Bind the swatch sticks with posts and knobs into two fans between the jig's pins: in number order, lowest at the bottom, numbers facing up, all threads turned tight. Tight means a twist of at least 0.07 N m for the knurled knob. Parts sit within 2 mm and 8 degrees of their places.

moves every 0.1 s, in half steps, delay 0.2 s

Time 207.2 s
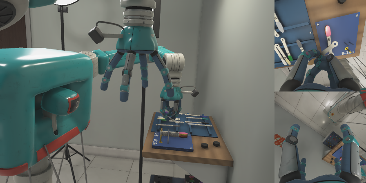C512 R504525371499600500529500596126t500427623i572500623m500572623r428500623e458485315 L537572465501600500524500403000t500489607i510500623m500516579r490500622e518513534

L505496487502598498500
L505496487504600499500e508502488
L503498487504600499500e507498486
L503498487502598500500
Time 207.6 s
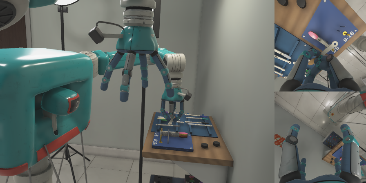C512 R504525371499600500529500596126t500427623i572500623m500572623r428500623e458485315 L539572462502600499452501412000t500489607i510500623m500516579r490500622e519515532

L505496487502598500500
L505496487504598499500
L503498487503594497500
L502498489502574498500
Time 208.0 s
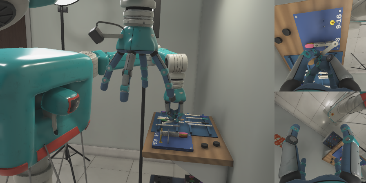C512 R504525371499600500529500596126t500427623i572500623m500572623r428500623e458485315 L540572459503600500406502467000t500488606i510500623m500516579r490500622e521515529

L501496494502548500500
L500496498502524500500
L500498498500508500500
L498498500
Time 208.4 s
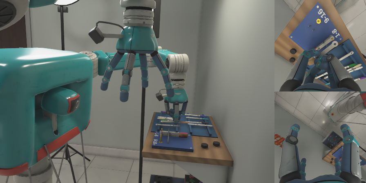C512 R504525371499600500529500596126t500427623i572500623m500572623r428500623e458485315 L541572457503600500401503514000t500488607i510500623m500516578r490500622e522516528

L498498500500500500500
hold
hold
L498502500
L496506501
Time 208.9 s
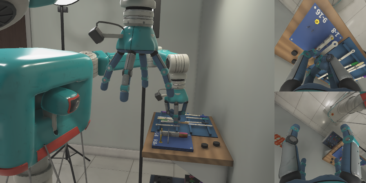C512 R504525371499600500529500596126t500427623i572500623m500572623r428500623e458485315 L541572457503600500401503516000t500489607i510500623m500516579r490500622e522516528

L496514501
L496520501500502500500
L496520499
L498518500
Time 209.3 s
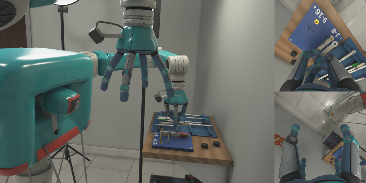C512 R504525371499600500529500596126t500427623i572500623m500572623r428500623e458485315 L540575457503600500401503516000t500488606i510500623m500516579r490500622e522518528

L498516500
L498514500
L500512500
L500508500
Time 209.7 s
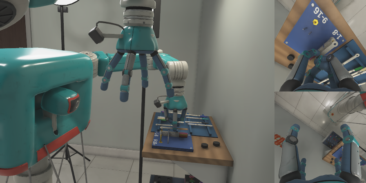C512 R504525371499600500529500596126t500427623i572500623m500572623r428500623e458485315 L540579457503600500401503516000t500488607i510500623m500516579r490500622e522520527

hold
hold
hold
hold
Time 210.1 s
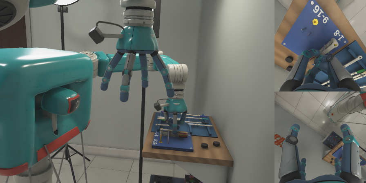C512 R504525371499600500529500596126t500427623i572500623m500572623r428500623e458485315 L540581457503600500401503516000t500489607i510500623m500516579r490500622e522521527

hold
Lt500497496i508500499r492500499
Li509500499r491500499
L498498500t500497497i509500499r491500499
Li505500501r495500501
Li500500501r501500501
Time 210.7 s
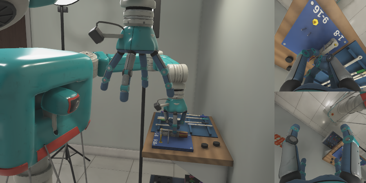C512 R504525371499600500529500596126t500427623i572500623m500572623r428500623e458485315 L540581457503600500401503516000t500488605i515500622m500516579r484500621e522521527

Lt500498498i497500501r503500501
Lt500498499r504500501
hold
Lt500498499
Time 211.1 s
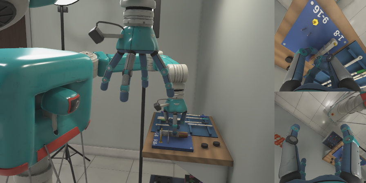C512 R504525371499600500529500596126t500427623i572500623m500572623r428500623e458485315 L540581457503600500401503516000t500488606i517500623m500516578r483500622e522521527

Lt500498499
hold
Lt500497496
L498496500
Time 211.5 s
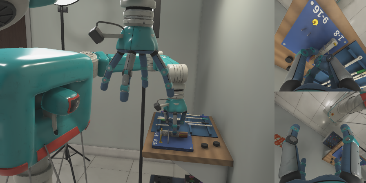C512 R504525371499600500529500596126t500427623i572500623m500572623r428500623e458485315 L540581457503600500401503516000t500489607i515500623m500515579r485500623e522521527

L498486500e498486502
L498474502500496500500
L498464511498482500500t500497497
L498462521496464501500
L499474533496438501500t500497498
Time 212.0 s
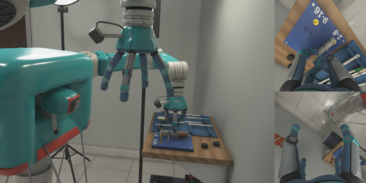C512 R504525371499600500529500596126t500427623i572500623m500572623r428500623e458485315 L540577458503600499401503511000t500488605i515500623m500516579r485500623e521518528

L499488543495416503500t500498498
L499496549495406503500
L499498549495404503500t500498498
L499498549493404504500t500498499
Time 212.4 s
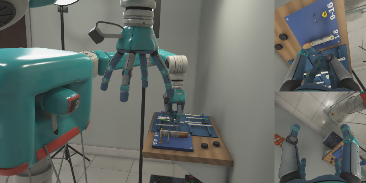C512 R504525371499600500529500596126t500427623i572500623m500572623r428500623e458485315 L540574466502600497410501456000t500488605i515500623m500516578r485500623e517516536

L497496552493402506500e466488542
L497498552495402507500t500498499e466486540
L499498549495402507500e467488536
L499498549495404507500t500497496e465486534
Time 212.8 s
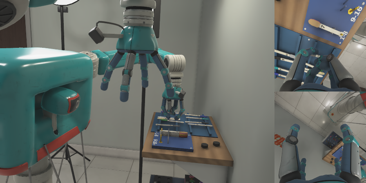C512 R504524371499600500529500596126t500427623i572500623m500572623r428500623e458484315 L540574477501600495463495407000t500489606i515500623m500516579r485500623e510513546

L499496551495404507500
L499496549496402509500
L499496549496402509500
L499498549496404509500
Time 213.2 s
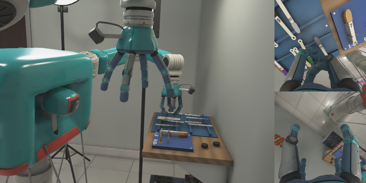C512 R504525371499600500529500596126t500427623i572500623m500572623r428500623e458485315 L540574488500600492534492406000t500488605i515500623m500516579r485500623e502511553

L499498551496404511500
L499500549496406511500
L498504546498412511500
L499518535500432508500t500498498
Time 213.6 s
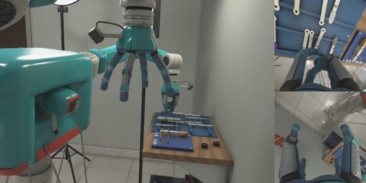C512 R504524371499600500529500596126t500427623i572500623m500572623r428500623e458485315 L540574498499599489588495452000t500488605i515500623m500516578r485500623e494509559

L500530520499458506500t500498499
L498532511498480502500
L499526504500494500500t500498499
L499518504t500498499
